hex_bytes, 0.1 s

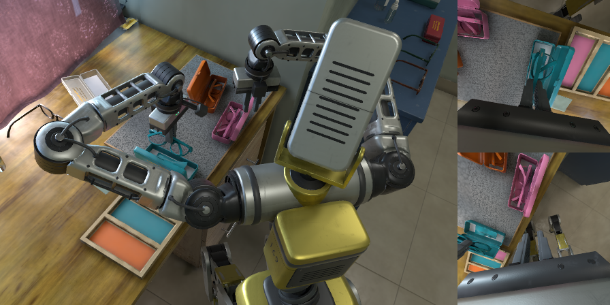R 134 762 765, 0 100 0, 98 0 20, 16. L -76 835 704, 1 100 1, -47 2 -88, 6. Base. Camera 961, 8 78 62, 100 -10 0

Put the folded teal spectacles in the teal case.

800800800800800800DA380080D8A9800800800FFF800800800
